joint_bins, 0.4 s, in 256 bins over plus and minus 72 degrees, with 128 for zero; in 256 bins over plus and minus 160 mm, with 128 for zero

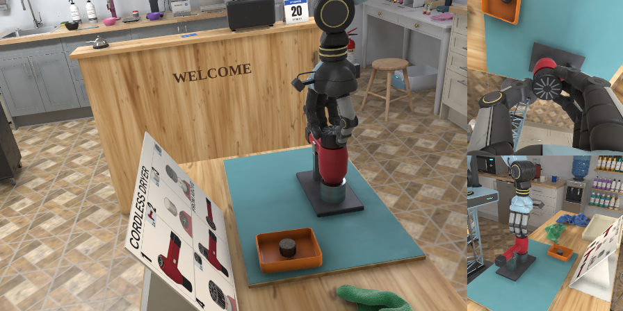R joints 9 29 2 104 -1 48 63, 696 -82 212, -1 0 -100, 36 -93 0, 50, tips 0 -34 175, 30 23 176, 0 39 178, -30 26 176. Torso joints 574. Camera 861 810 634, 8 -88 -46, -99 -3 -10

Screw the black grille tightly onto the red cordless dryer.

116 129 112 127 138 128 191 58 128 128 128 128 128 128 128 128 128 128 128 128 129
